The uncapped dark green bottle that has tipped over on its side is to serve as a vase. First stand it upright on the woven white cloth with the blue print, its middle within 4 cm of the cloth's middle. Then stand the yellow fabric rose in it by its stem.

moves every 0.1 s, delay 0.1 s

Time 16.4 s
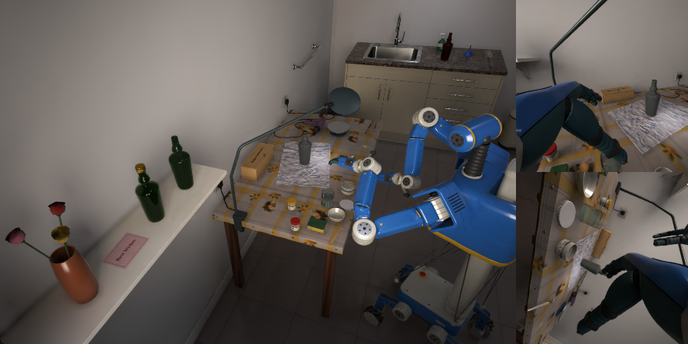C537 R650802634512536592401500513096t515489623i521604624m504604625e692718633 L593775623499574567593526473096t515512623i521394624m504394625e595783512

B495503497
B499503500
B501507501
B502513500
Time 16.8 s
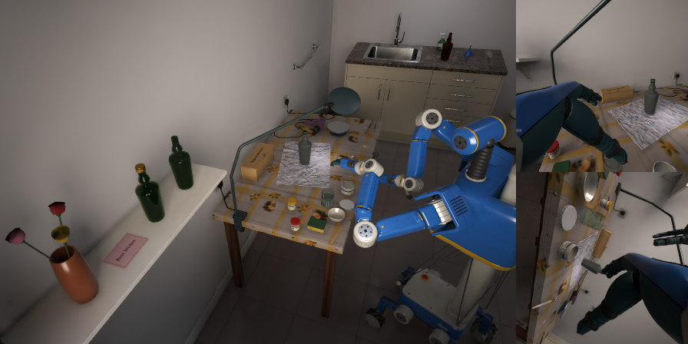C537 R651802631513537592401500514096t515489623i521604624m504604625e694718629 L594776621500574567593525472096t515512623i521394624m504394625e595783510

B502520499
B503526499
B503531500
B504536500
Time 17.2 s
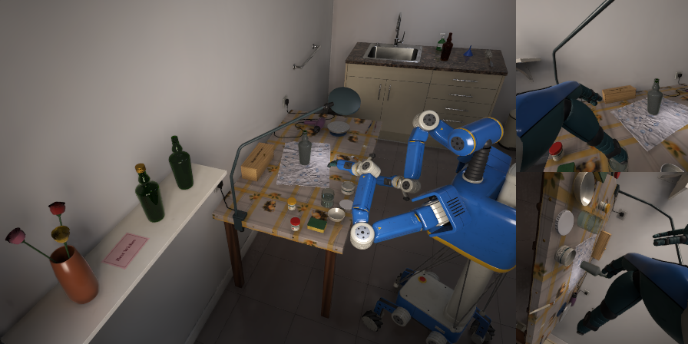C537 R646802627513537592401500514096t515489623i521604624m504604625e687718624 L589775617500574567592526472096t515512623i521394624m504394625e589783505

B504541499
B505546499
B505550500
B506554500
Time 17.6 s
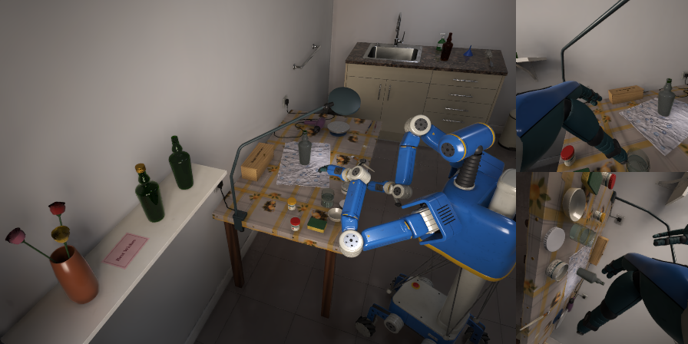C537 R632802617513537592401500514096t515489623i521604624m504604625e673718614 L574776607500574567592526472096t515512623i521394624m504394625e575783495

B506559499
B507562499
B507565499
B507567499
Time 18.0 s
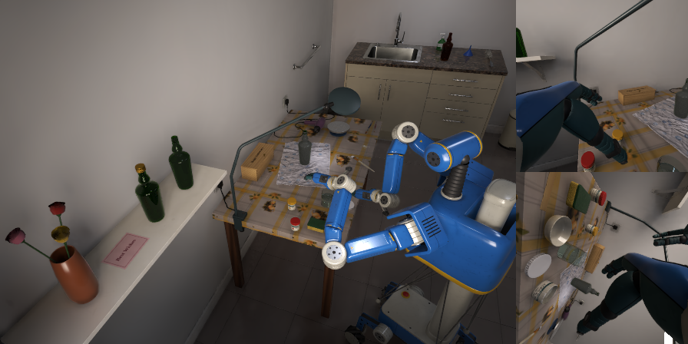C537 R611802602513537592401500514096t515489623i521604624m504604625e653718599 L554776592500574567592526472096t515512623i521394624m504394625e555783480

B507570499
B508572499
B508573499
B508574499
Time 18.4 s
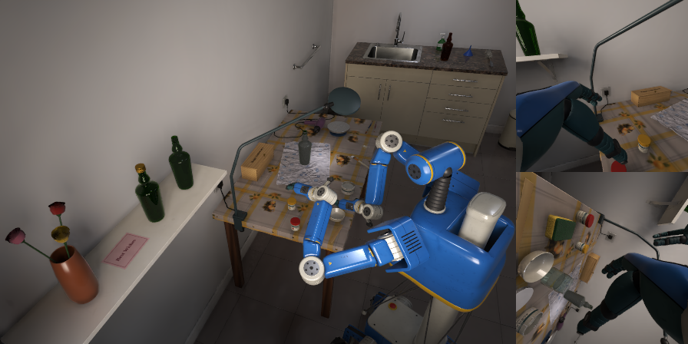C537 R587802584514537592401500514096t515489623i521604624m504604625e629718582 L530776575500574567592526471096t515512623i521394624m504394625e530783463

B508574500
B508575500
B508574499
B508573499
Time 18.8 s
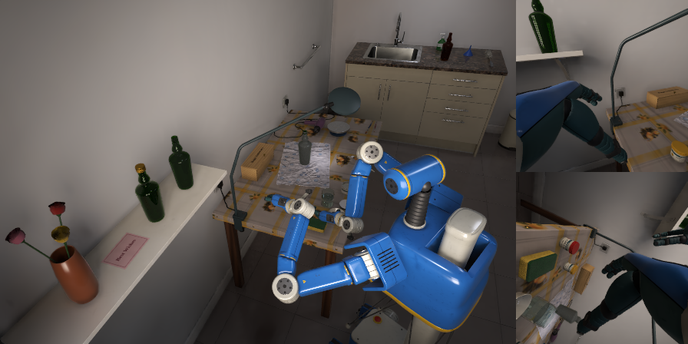C537 R561802565514537592401500515096t515489623i521604624m504604625e603718563 L504776556500574567592525471096t515512623i521394624m504394625e504783444

B507571499
B507569499
B507566499
B507565499
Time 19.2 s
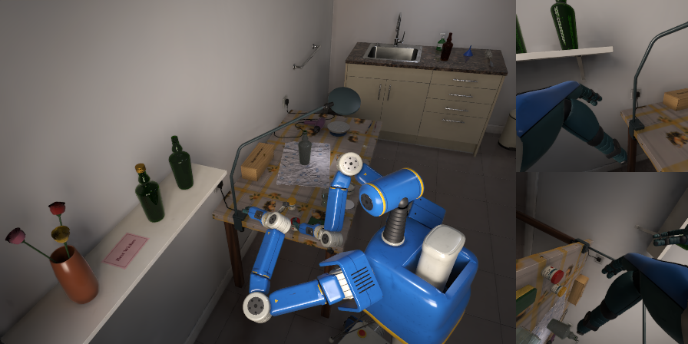C537 R536802547514536592401501515096t515489623i521604624m504604625e579718545 L479776538501574567592525471096t515512623i521394624m504394625e479783427

B507561499
B506557500
B505553500
B505549499
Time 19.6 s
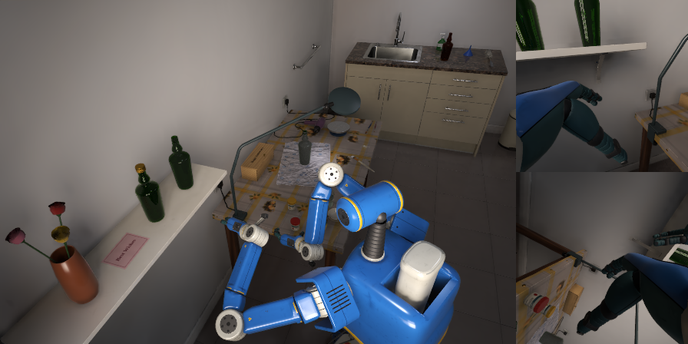C537 R514802532514536592401501515096t515489623i521604624m504604625e557718530 L457776523501574567592525471096t515512623i521394624m504394625e457783412

B505544499
B504539500
B504534500
B503528500
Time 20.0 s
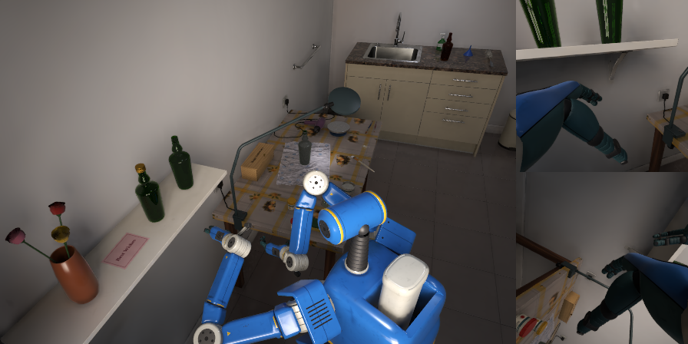C537 R499802521514536592401501515096t515489623i521604624m504604625e541718519 L441776512501574567592525471096t515512623i521394624m504394625e441783401

B502523500
B502517499
B502512499
hold
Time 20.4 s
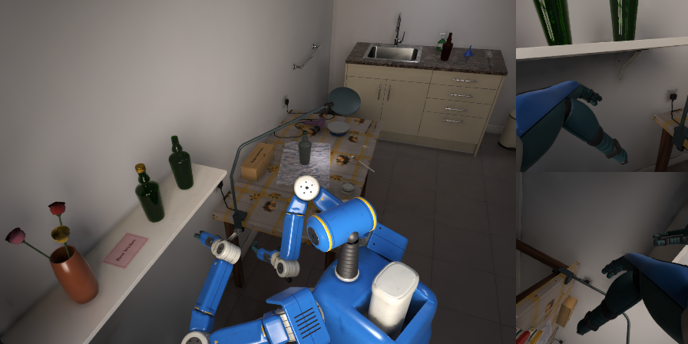C537 R490802515515536592401501515096t515489623i521604624m504604625e533718513 L433776506501574567592525471096t515512623i521394624m504394625e432783395

hold
hold
hold
hold
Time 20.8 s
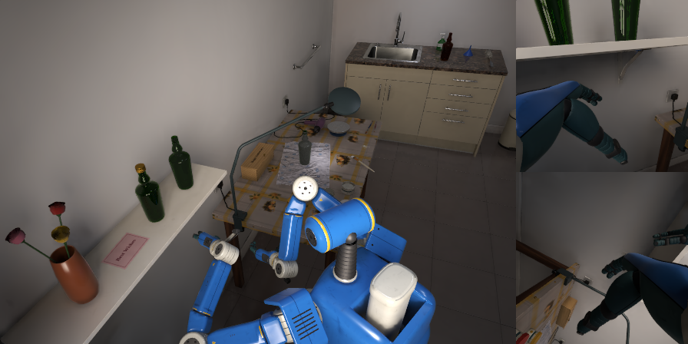C537 R490802515515537592401500516096t515489623i521604624m504604625e532718512 L432776506501574567592526470096t515512623i521394624m504394625e431783395

hold
hold
hold
hold
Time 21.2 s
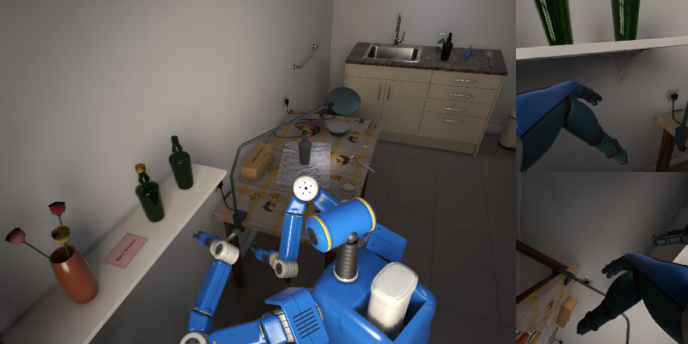C537 R489802514515537592401500515096t515489623i521604624m504604625e532718512 L432776505501574567592525471096t515512623i521394624m504394625e431783394

L502489492502499500500t500498501i500502501m500502500
L502479482503499500500t500489501i500512501m500512500
L503468471505498500500
L503461465506498500500t500487500i500512500m500512500
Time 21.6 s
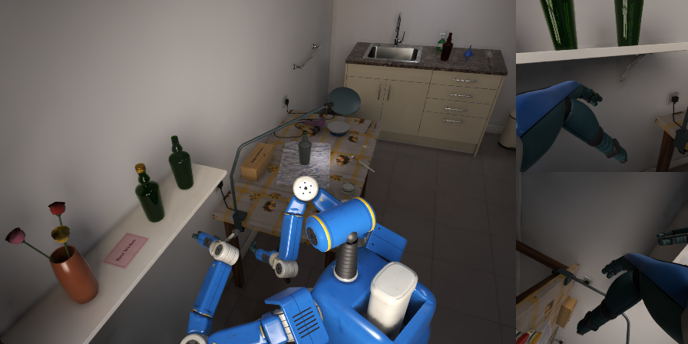C537 R489802515515537592401500515096t515489623i521604624m504604625e532718512 L432772502501572569592526472095t515508624i521399625m504397625e432782391

L503457462507498501500t500488500i500511500m500512500
L503455461507497501500t500487500i500512500m500512500
L503455461508497500500t500486500i500511500m500512500
L502455461508497500500t500488500i500511500m500512500
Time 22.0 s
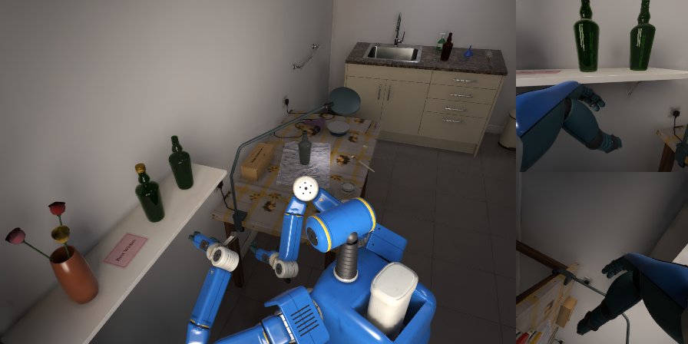C537 R489802514515536592401500515096t515489623i521604624m504604625e532718512 L432755487498566576593529478063t515492624i521415626m504414625e434776378

L500456460508497500500t500490500i500512500m500512500
L497457460508497501500t500491500i500511500m500512500
L492459460509497501500t500492500i500506500m500505500
L486461459510496501500t500497500i500504500m500504500
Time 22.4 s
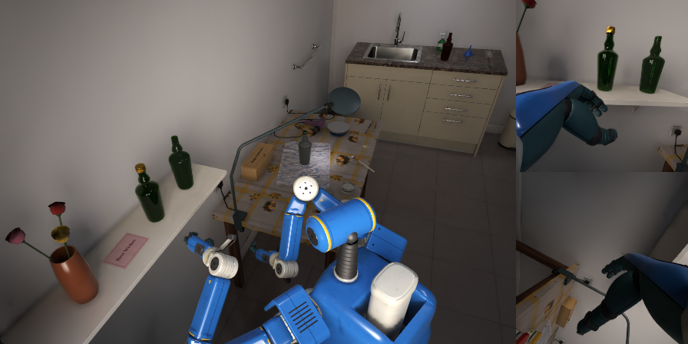C537 R490802514515536592401500515096t515489623i521604624m504604625e532718512 L431737471495556583594531485035t515479624i521429626m504429625e437775370

L480464460511496500500t500497500
L475467460512496500500t500498499i500504499m500503499
L470471461513495500500t499500500i500501500m500501500
L466474463513495501500t500499500i500499500
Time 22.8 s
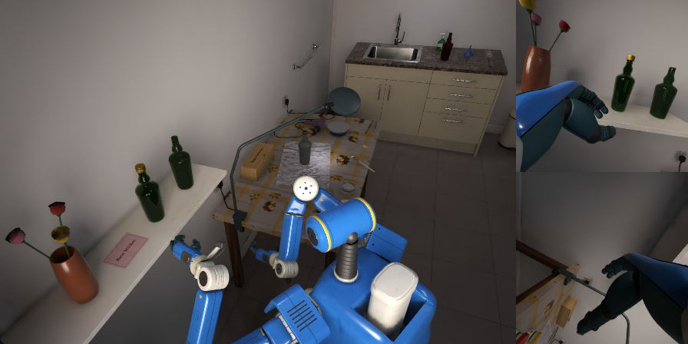C537 R489802514515537592401500515096t515489623i521604624m504604625e532718512 L423722455490543590594532495026t515474624i521434625m504433625e438782369

L464475463514495501500
L464476464514495501500
L464476464514495500500
L464475464513495500500
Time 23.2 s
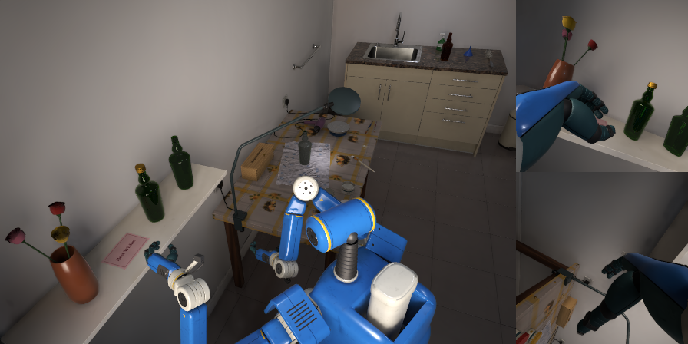C537 R489802514515537592401500515096t515489623i521604624m504604625e532718512 L407712440484525596594533507025t515474624i521433625m504433625e439788371

L464475464513494501500
L464476464514494501500
L464476464514495501500
L464476464514495500500
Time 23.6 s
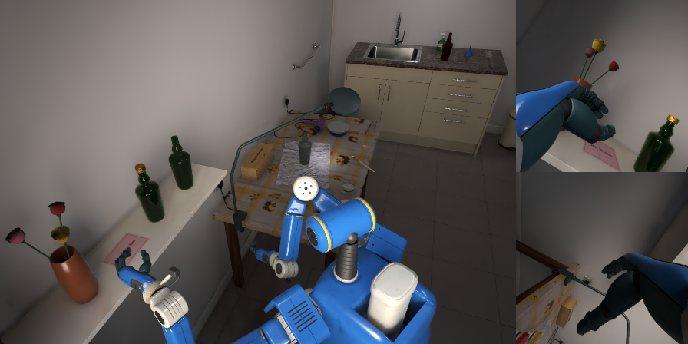C537 R489802514515536592401500515096t515489623i521604624m504604625e532718512 L391702425477506597593530520025t515473624i521433625m504433625e438788374

L464475464513495500500
L465475465513494501500e496487502
L466476466513494501500
L467478468513495501500
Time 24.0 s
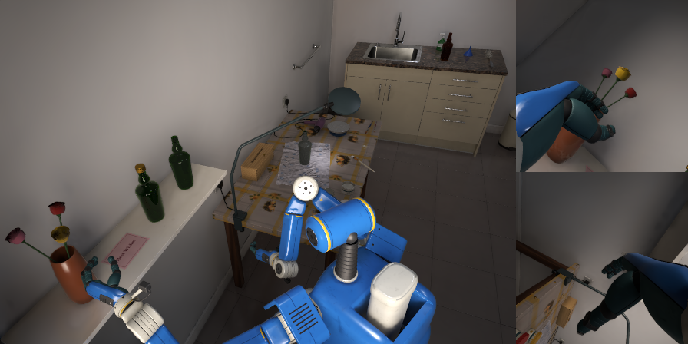C537 R489802514515537592401500515096t515489623i521604624m504604625e532718512 L375692410471488595592525531025t515473624i521433625m504433625e436784376

L472480472511496500500
L478484477509496500500
L489490487505497500500
L497495495
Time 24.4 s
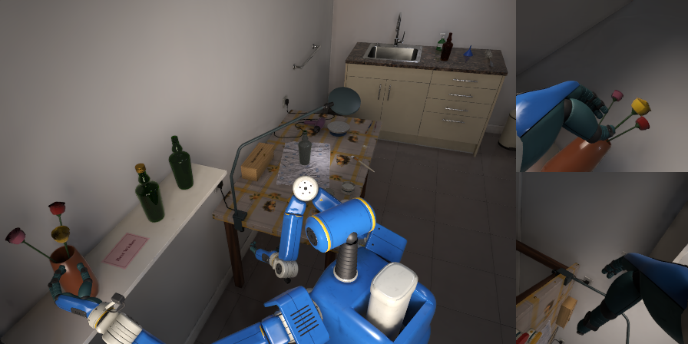C537 R489802514515536592401500515096t515489623i521604624m504604625e532718512 L362684399466474590590520540025t515473624i521433625m504433625e434777377

hold
hold
hold
hold
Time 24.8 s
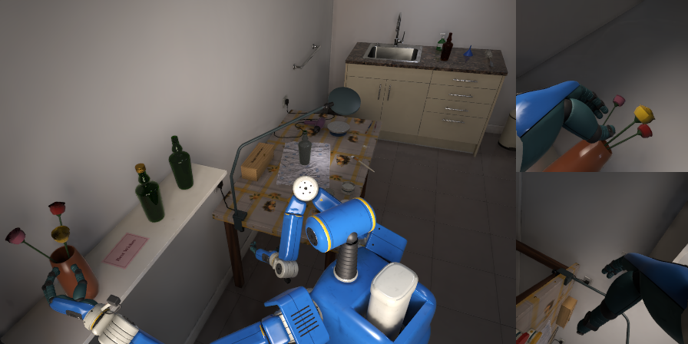C537 R489802514515537592401500515096t515489623i521604624m504604625e532718512 L360683397464472589589519541025t515473624i521433625m504433625e434776377

L503498500
hold
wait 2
L502496505502495499500
L502494511503490498500
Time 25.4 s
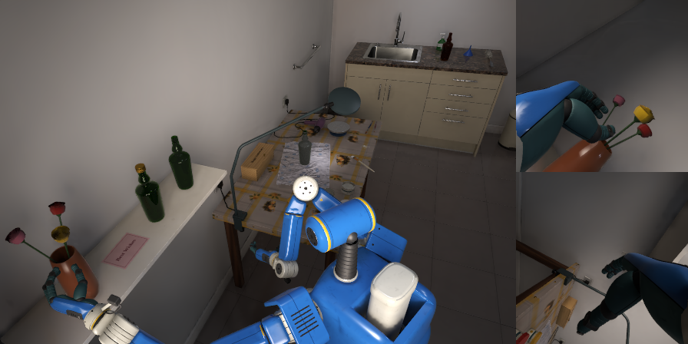C537 R489802514515537592401500515096t515489623i521604624m504604625e532718512 L361683397464472589589519541025t515473624i521433625m504433625e434776377

L503492517504486498500
L504491520505484498500
L504490520506483497500
L502491520506483497500
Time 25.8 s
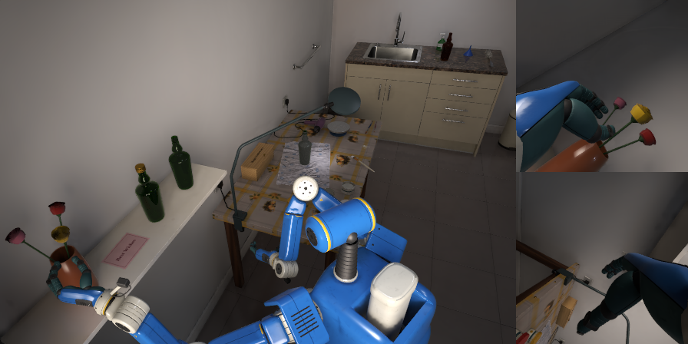C537 R489802514515536592401500516096t515489623i521604624m504604625e532718512 L360681403448469580581514558025t515473624i521433625m504433625e433778381

L500490518505483497500
L497491517505484497500
L496492514505485498500
L496493512504488499500e496491516
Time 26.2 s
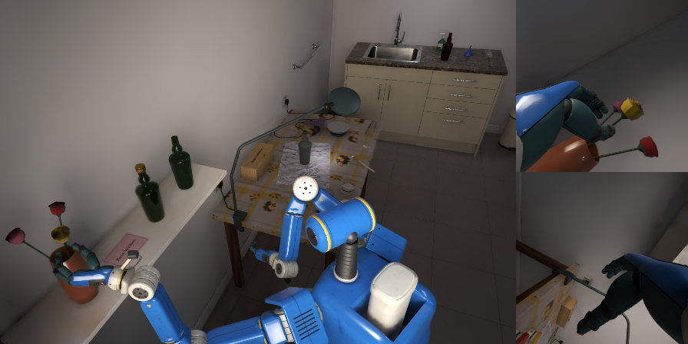C537 R489802514515537592401500515096t515489623i521604624m504604625e532718512 L359678410430467563565505576025t515473624i521433625m504433625e431775390

L496494509502491499500
L497495505502493499500
hold
L501498501
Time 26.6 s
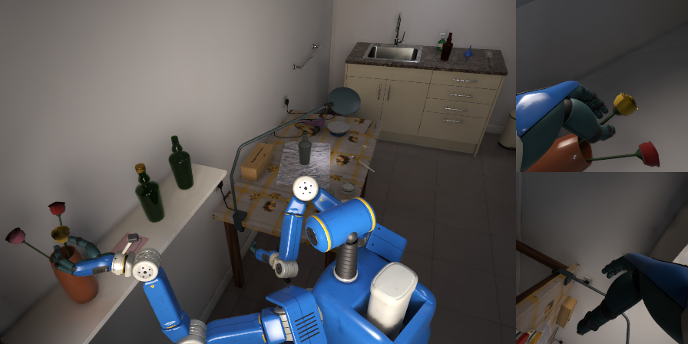C537 R489802514515536592401500515096t515489623i521604624m504604625e532718512 L356676413421466551554501584025t515473624i521433625m504433625e429771395

hold
hold
hold
Lt500495500i500505500m500505500
hold
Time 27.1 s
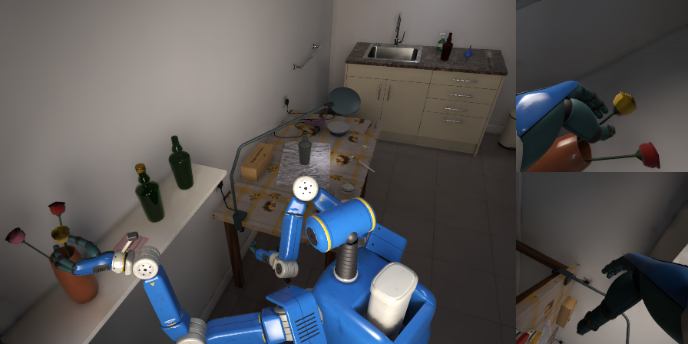C537 R489802514515536592401500515096t515489623i521604624m504604625e532718512 L356676414420466550553500585025t515473624i521433625m504433625e429771396

Li500505500m500505500
Lt500496500i500506500m500505500
Lt500496500i500505500m500505500
Lt500496500i500506500m500506500
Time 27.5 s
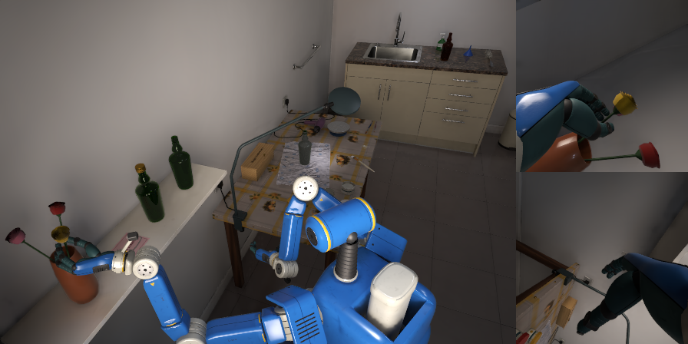C537 R489802514515537592401500515096t515489623i521604624m504604625e532718512 L356676414420466550553500585012t515468624i521440626m504440626e429771396

Lt500496500i500506500m500506500
Lt500496500i500506500m500506500
Lt500496500i500506500m500505500
Lt500496500
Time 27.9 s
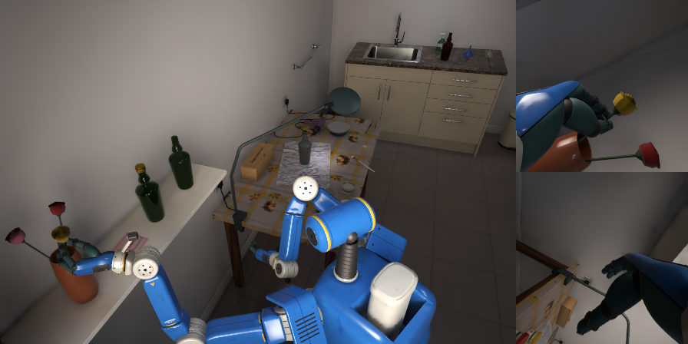C537 R489802514515537592401500515096t515489623i521604624m504604625e532718512 L356676414420466550553500585001t515463624i521446626m504447626e429771396

Lt500498499i500503499m500501499
Lt500496498i500503498m500501498
Lt500494498i500503498m500503498
Li500504499
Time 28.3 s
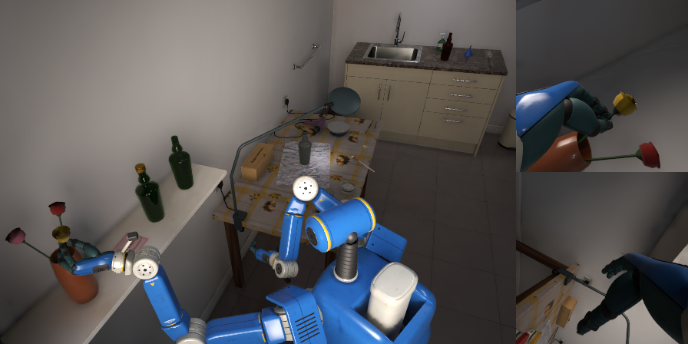C537 R489802514515537592401500515096t515489623i521604624m504604625e532718512 L356676414420466550553500585000t515462624i521449625m504448625e429771396

Lm500503500
hold
hold
hold
L503498499
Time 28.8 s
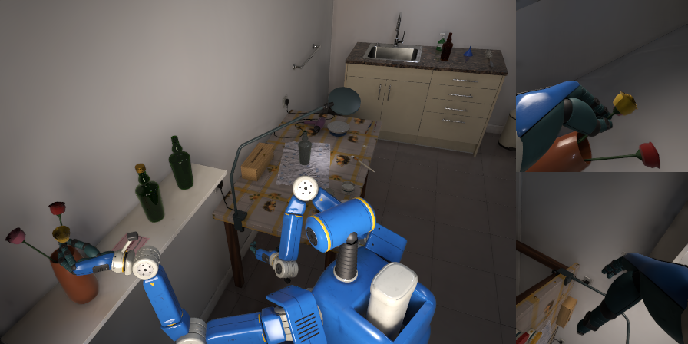C537 R489802514515537592401500515096t515489623i521604624m504604625e532718512 L356676414420466550553500585000t515462624i522449626m504449626e429771396

hold
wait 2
L506486497
L510473495
L515458492
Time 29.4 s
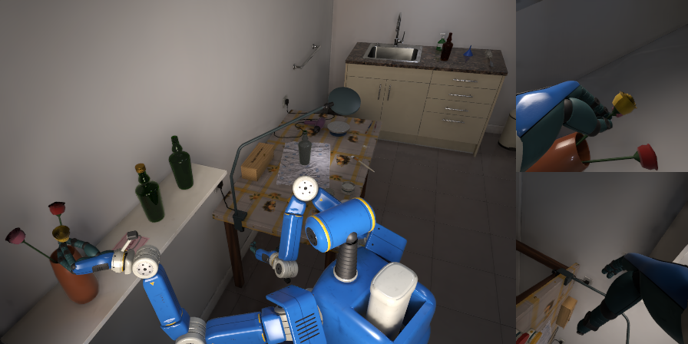C537 R489802514515536592401501515096t515489623i521604624m504604625e532718512 L357673413420466550553500585000t515461624i522449626m504450625e429770396

L518450491e501458501
L519444490i499503499e504453501
L519443490e506450505
L520442489e509449509
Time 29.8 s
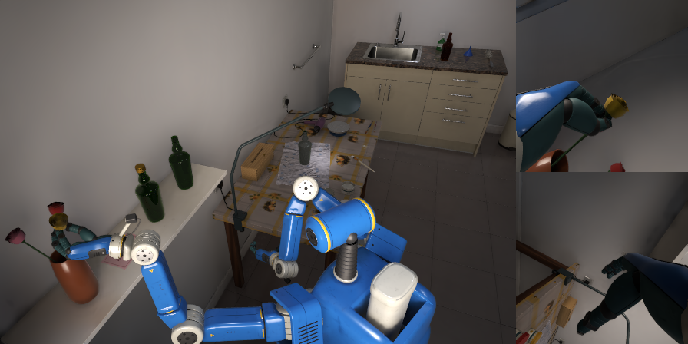C537 R489802514515536592401500516096t515489623i521604624m504604625e532718512 L362653409420466550553500585000t515460624i521450626m504451625e430753397

L520443490e512448510
L521444492
L524447498499502500500
L529466515498507499500
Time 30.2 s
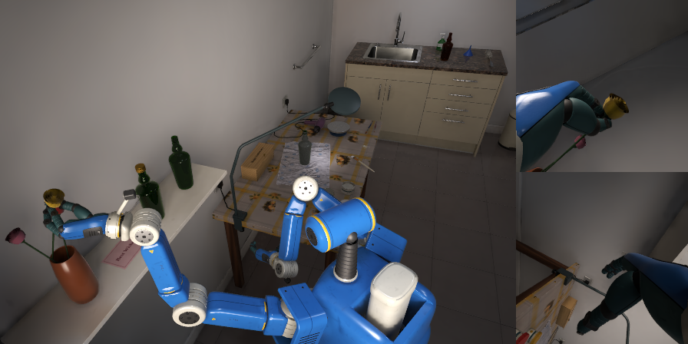C537 R489802514515536592401500516096t515489623i521604624m504604625e532718512 L370631406420466550553500585000t515460624i521450626m504451625e435732401

L534487532497511498500
L533504542496513498500
L532512545495514498500e495510510
L530518543495513497500e494514508
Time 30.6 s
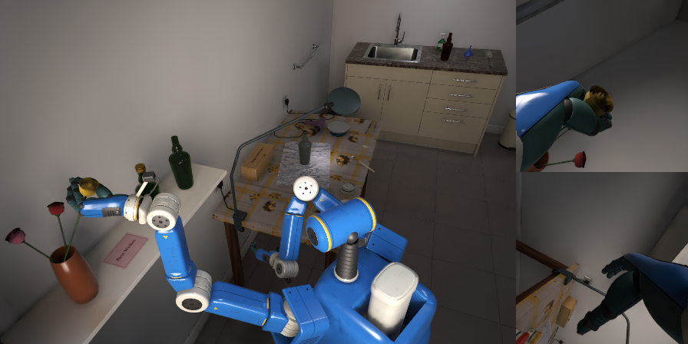C537 R490802515515537592401500515096t515489623i521604624m504604625e532718512 L383627419428471563566502576000t515460624i521450626m504451625e438724407

L530523541495513497500
L529528538496512498500
L527533537496512498500
L525536535496511497500
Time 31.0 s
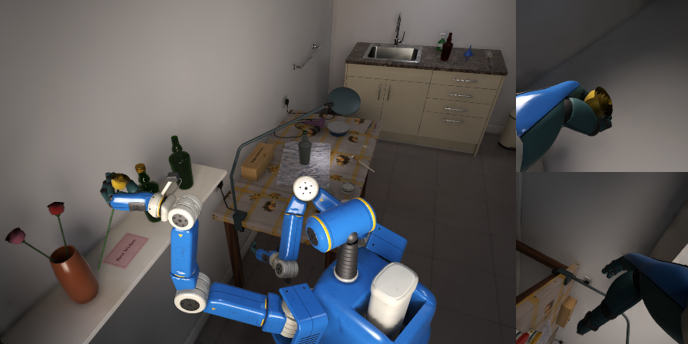C537 R490802514515537592401500515096t515489623i521604624m504604625e532718512 L395638436439477576578504563000t515460624i521450626m504451625e435731411

L524539533496511497500e492528508
L524539532496511498500e493529509
L524540532496511498500e494531510
L523540533497510498500e496530512
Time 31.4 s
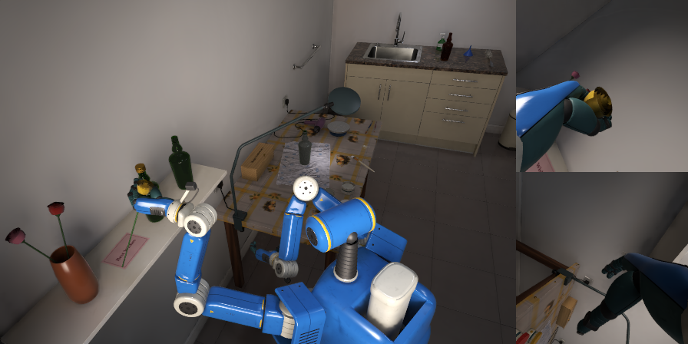C537 R489802514515537592401500515096t515489623i521604624m504604625e532718512 L405655450451484586587504550000t515460624i521450626m504451625e431743416

L523539533496510497500e497530513
L523539533496510497500e498530512
L524539533496510498500
L523539532496510498500
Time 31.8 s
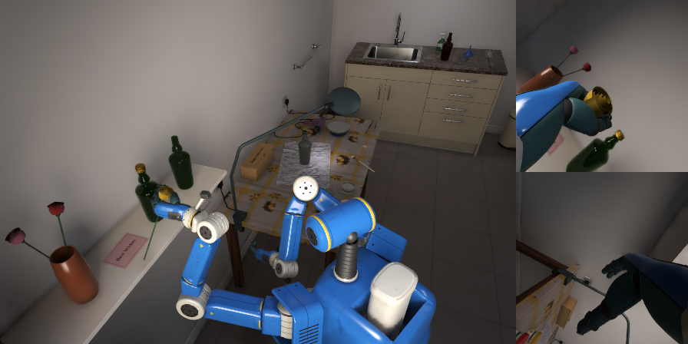C537 R489802515515537592401500515096t515489623i521604624m504604625e532718512 L414672464463489592593503537000t515460624i521450626m504451625e430755421

L523540533496511498500
L523540533496511498500
L523540533496510498500
L522538531497509497500
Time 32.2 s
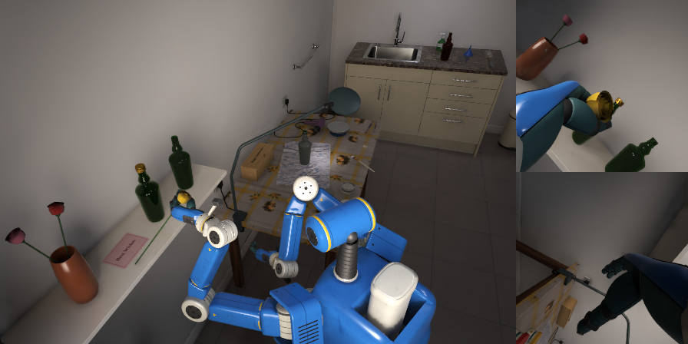C537 R489802514515537592401500515096t515489623i521604624m504604625e532718512 L424689477477495597597503523000t514460624i521450625m504450625e431769427

L521536529497509497500t503496499m500502499e507529508
L517531525498508496500t506495499e506526505
L512525520499506496500
L506515511501504495500
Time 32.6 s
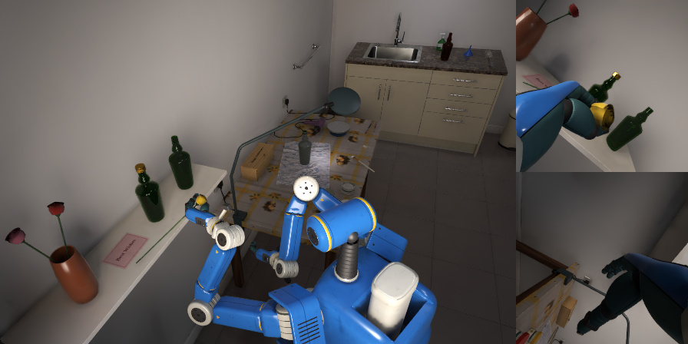C537 R490802514515537592401500515096t515489623i521604624m504604625e532718512 L432704489488501599599505512000t505465624i521453625m505448626e434780429

hold
hold
hold
L495493496502499498500
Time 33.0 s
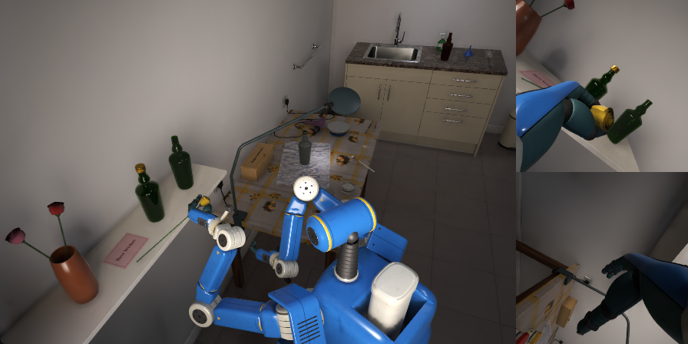C537 R490802514515537592401500515096t515489623i521604624m504604625e532718512 L434706490491503600599506509000t504466623i521453625m505448626e434783429

L491485492501499502500
L488478487500498505500
L486474484498498508500t508493499
L486472482497498510500
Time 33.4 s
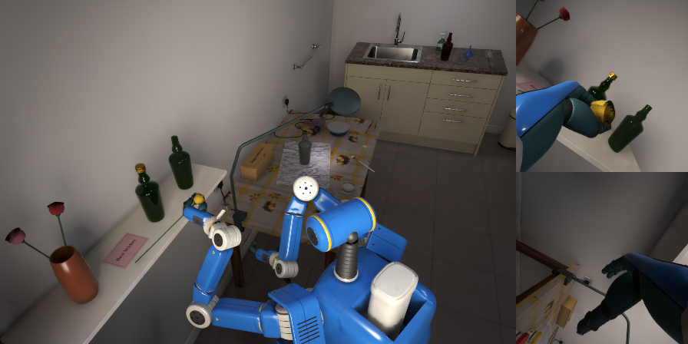C537 R489802514515537592401500515096t515489623i521604624m504604625e532718512 L429701487489505599598514510000t513462624i521452625m504450625e433780427

L486472482497498510500t502496499
L486473483498498509500
L485474483499499508500
L483475483500499506500
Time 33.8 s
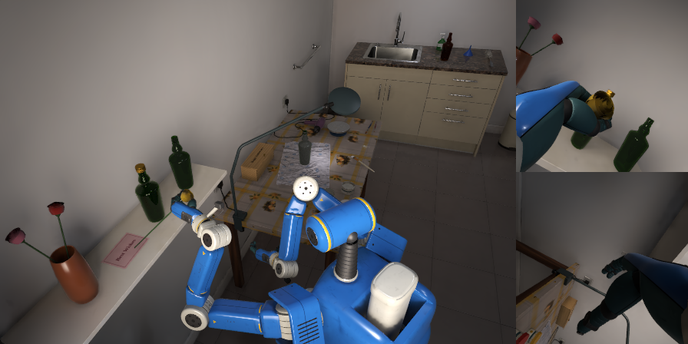C537 R489802514515536592401500515096t515489623i521604624m504604625e532718512 L422690480486508599595528512000t514460624i521451625m504451625e431773421

L482476483500499505500
L481478483501499503500
L481480484502499502500
L479481484503499501500
